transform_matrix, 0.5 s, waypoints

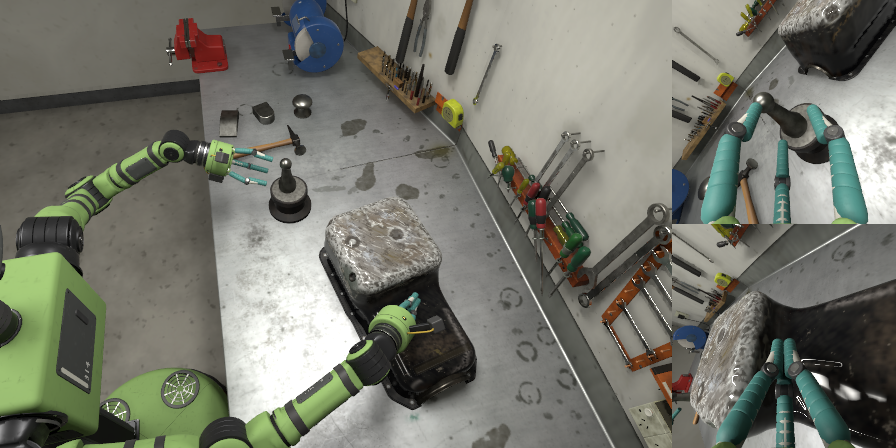R 782 -8 146, 67 61 -42, 57 -79 -23, 2. L 513 414 165, 92 -26 -30, -32 -93 -19, 60. Camera 486 -375 1042, 16 55 -82, 97 -22 4
right matrix: 0.477 0.572 0.667 0.782 0.087 -0.786 0.612 -0.008 0.875 -0.234 -0.424 0.146; gripper: 0.002
left matrix: 0.233 -0.322 0.917 0.513 -0.267 -0.928 -0.258 0.414 0.935 -0.185 -0.303 0.165; gripper: 0.060

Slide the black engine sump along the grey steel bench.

right matrix: 0.477 0.576 0.664 0.783 0.084 -0.782 0.618 -0.009 0.875 -0.239 -0.421 0.145; gripper: 0.000
left matrix: 0.338 -0.461 0.820 0.538 -0.429 -0.851 -0.302 0.327 0.838 -0.250 -0.485 0.190; gripper: 0.025
